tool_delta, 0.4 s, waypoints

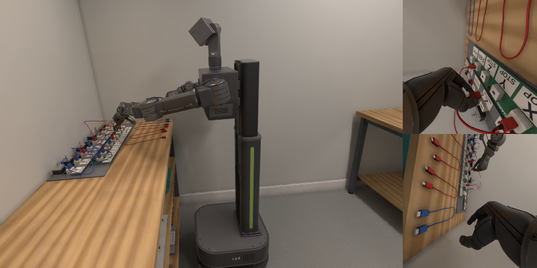R -265 389 1697, -55 68 48, -74 -12 -67, 17, tips 13 19 104, 13 60 105, 5 36 62, -8 34 55, -18 33 50. L -550 440 1359, -70 72 -3, 7 3 -100, 3, tips 13 -27 104, 13 -49 105, 6 -37 54, -8 -36 48, -19 -35 44. Base. Camera 526, -2 36 93, 100 6 0

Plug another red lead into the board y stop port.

R500500499500500500499t500500500i500500500m500500500r500499499l501500499 L513501516500499500497t500496499i501504499m500500501r500501501l500500500 B500500500
